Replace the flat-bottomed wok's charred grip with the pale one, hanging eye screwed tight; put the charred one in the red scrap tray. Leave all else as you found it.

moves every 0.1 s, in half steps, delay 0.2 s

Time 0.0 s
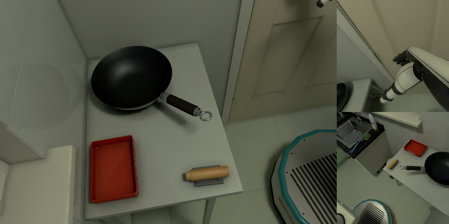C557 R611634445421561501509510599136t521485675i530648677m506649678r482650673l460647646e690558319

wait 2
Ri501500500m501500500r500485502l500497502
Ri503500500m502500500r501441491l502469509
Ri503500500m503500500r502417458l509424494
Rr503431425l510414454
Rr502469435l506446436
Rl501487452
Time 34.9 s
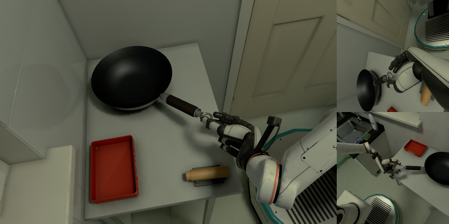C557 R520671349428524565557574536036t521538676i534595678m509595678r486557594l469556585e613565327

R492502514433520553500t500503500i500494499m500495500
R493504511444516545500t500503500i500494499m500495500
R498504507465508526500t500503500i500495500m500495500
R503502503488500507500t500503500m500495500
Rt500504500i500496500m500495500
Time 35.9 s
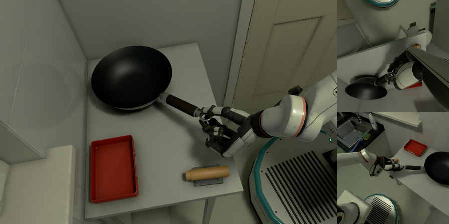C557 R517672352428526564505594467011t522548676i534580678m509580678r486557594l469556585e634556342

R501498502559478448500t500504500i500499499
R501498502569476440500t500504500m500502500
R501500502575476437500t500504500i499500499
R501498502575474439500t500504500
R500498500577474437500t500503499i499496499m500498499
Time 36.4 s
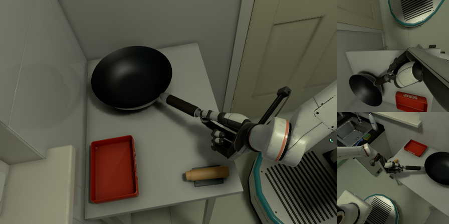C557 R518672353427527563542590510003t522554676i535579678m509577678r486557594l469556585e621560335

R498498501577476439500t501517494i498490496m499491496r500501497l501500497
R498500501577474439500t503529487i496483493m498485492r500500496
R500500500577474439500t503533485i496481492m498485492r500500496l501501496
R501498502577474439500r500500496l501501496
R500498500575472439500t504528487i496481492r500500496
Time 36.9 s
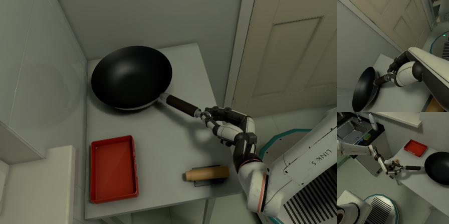C557 R517672353427528563569524569000t522560675i534578678m508573676r486557591l470556582e602574320

R500498500575472439500r500500496l500501497
R499498498577472439500r500501496l500501497
R499500498575470439500
R500500500574470440500r499501496l500501497
R500500500567474445500
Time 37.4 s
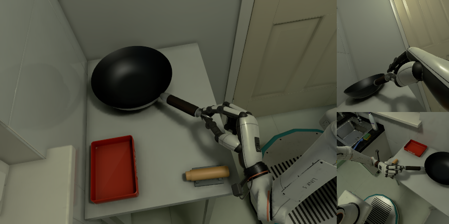C557 R517672353428527564536436568000t521561674i535578678m507573675r486557585l470558577e592586313

R499500498555478453500r499501497l500501497
R502500499534484470500
Rm501487493r500502498
hold
hold
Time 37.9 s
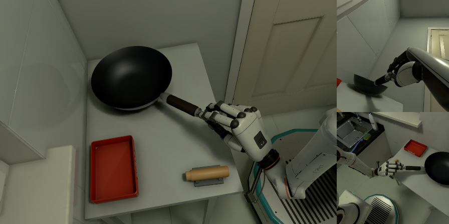C557 R517672352428526564488404525000t521561674i535578678m507573675r486559581l469559573e590586316

R500500500501498497500t502516494i497489496m498492496
Rt499502500i500499500m499499500r500499500
Rt499499500i500501500m499501500
R501500502499498498500t499499500i500501500m499502500
Rt500498499i500502499m499502499
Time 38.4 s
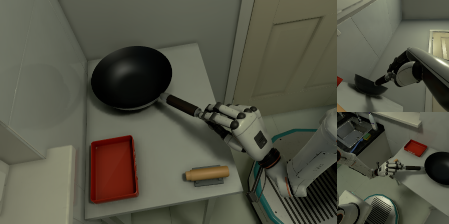C557 R517672352428526564486404523000t522560675i535578678m509573676r486560580l469559572e590587316

R503500503496502501500t500498500m500502500
R506498500475508520500t500489501i500508500m500510501r500500504l500499502
R511496494454516541500t499480502i499513500m500519502r500499505l501497508
R513494489437524554500i499512500m500518501r499502507l500499506
R515494488427528562500t500490501m501510501r500499508l500499503
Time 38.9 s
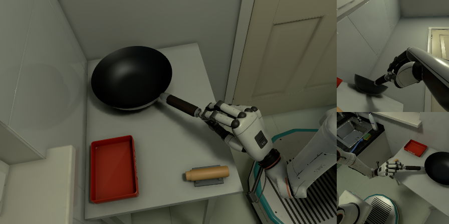C557 R517672352427526563492405531003t522556675i535583678m508578676r486559581l469559573e590587315

R515494490426528564500m501502500r500499507l500500502
R514496491425528563500m500499501r500498505l501500502
R511496494423528563500l501500502
R507496497423528563500r500500502l500500502
R506496498423526563500r500500501l500500502
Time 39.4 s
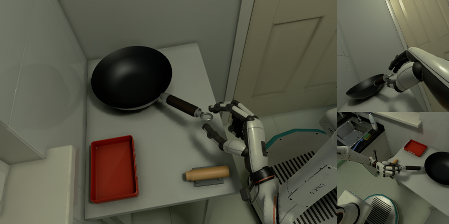C557 R521671349427525563549455575035t521539677i534595678m509595677r486558592l469557580e595583311

R503498501423526561500l500500502
R500498504423526561500
R498498507425524561500l501499501
R497498508425524561500l501499501
R493500511424524559500t500503500i500498500m500497500l501499501
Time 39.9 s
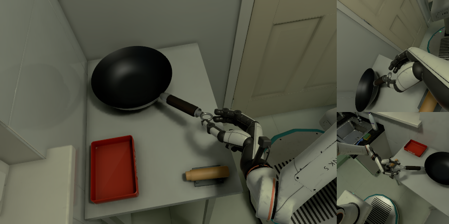C557 R521671349427524564567547558035t521539677i534595678m509594678r486557594l469557583e607570322

R492502514425524561500t500505500i500496500m500495500
R490502514426522560500t500505500m500495500
R492502512433520553500t500505500i500496500m500495500
R493502511445516542500t500504500i500496500m500495500
R498504507469506525500t500504500i500496500m500495500
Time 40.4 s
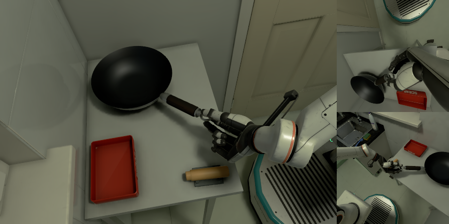C557 R518671351428524565524597490027t521543677i534591678m509590678r486557594l470556584e627558337

Rt500504500i500496500m500495500
Rt500504500i500496500m500495500
R503500503t500505500i500496500m500495500
Rt500505500i500496500m500494500
R503500501503498497500t500505500i500496500m500494500
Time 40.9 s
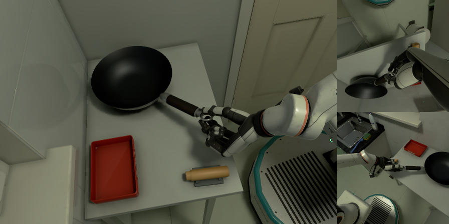C557 R517672353427525564501593464013t522549677i534585678m509582678r486557594l470556584e635556342

R501500502523492481500t499505500i499496500m500500499
R501498502545484461500t499505500i499495500m500501499
R501498502561478447500t500503500i499500500m500498499
R501500502571476439500t501509497i499495498m500493498r500500498l500500499
R501500502577476437500t503521491i498489495m499487495r500500496l500501497
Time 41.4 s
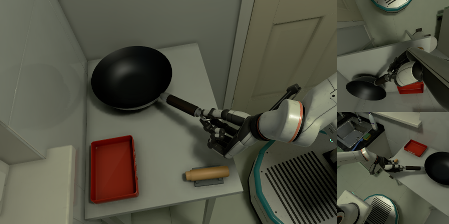C557 R518672353427526563518597481002t521556677i534581679m509578678r486557594l470556584e630557340

R501500502578474436500t504533484i497482492m499484491r500500496l501501496
R500498500577474437500i496482492m499486492r500500496l501501496
R500498500577474439500m499485492r500500496l501501497
R500498500579474438500i496482493r500501496l501501497
R500498500579474438500m497485492r500501496l500501497
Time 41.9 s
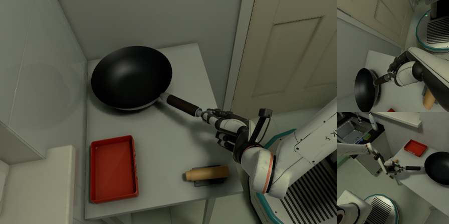C557 R518672353427528562565558550000t522562675i533579677m510573676r486557589l470557580e609567326

R497496499578472440500t500529486i498485494r500501496l500501497
R497496499578470440500
R497496499577468439500t500528487r500501496l500501497
R497498499575470439500
R497498499575470439500
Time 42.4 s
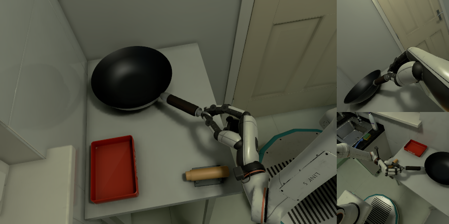C557 R518672353428528564556468577000t524562675i533578677m511573676r486558584l470558575e595582314

R497498499574468440500r499502498l500500499
R497498499567470445500
R500500500554476456500
R500500500531486473500
hold
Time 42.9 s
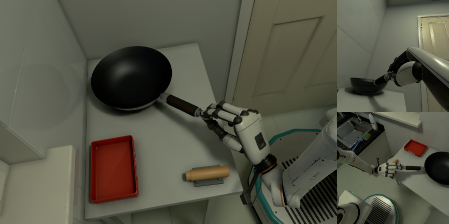C557 R517672352428527564500407538000t523562675i533578677m510573676r486560580l469559573e590587314

hold
hold
R501498504499498498500t499522491i498489496m497488494
R501498504500496496500t500507497i499496499m499496498
Rt500499500i500501500m501501500
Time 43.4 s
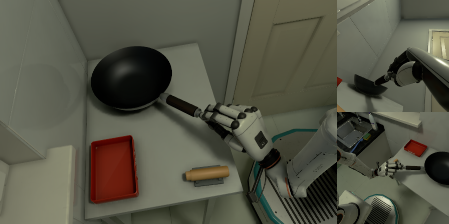C557 R517672352428525564487404524000t523562675i533578677m510573676r486560580l469559572e589587316

Rt500499500i500501500m501502500
R501500502t500499500i500502500m501502500
R503500501495502504500t500498500i500502500m500503500
R506498498475508520500t500494500i500506500m500508500r500499502l500499502
R508496493455516539500t498485501i500512500m499516501r501496504l500500504
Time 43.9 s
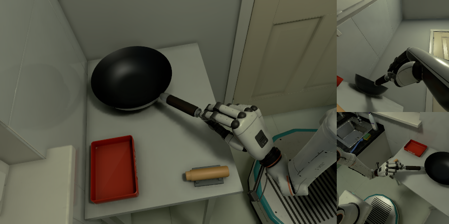C557 R517672352427526563485404523000t523559675i533580678m510575676r486560580l469559572e590586316

R513496489437524554500t498481501i500515500m499517501r500498508l501497507
R515496488427528562500t499486501i500509500r500499506l501499504
R515494490423528563500i501503501m499505501r500500504l502497505
R514494491422528566500r500500503l501498504
R511496494423528563500t500499500i500499500r500500503l501498504
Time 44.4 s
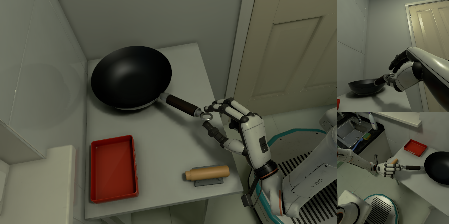C557 R520671350427526563527426562033t521540676i533595677m510593677r486557587l469557579e593586311

R507498495423528561500r500500503
R504498499421528562500r500500503l500501502
R503498501423526561500r500500503
R500496504423526563500
R498498507425526561500
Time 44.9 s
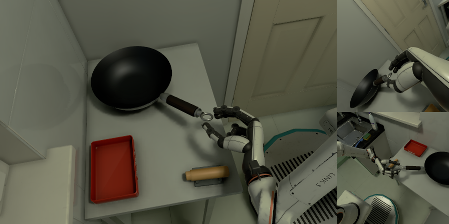C557 R522671348427525564568513573035t522538676i533594678m509595678r486557592l470555584e602575316

R497500508424526559500
R493500509425524561500t500502500i500498500m500497500
R492502514423524563500t500504500i500496500m500495500
R490504514425522561500i500496500m500495500
R492502514433518553500t500503500i500496500m500495500
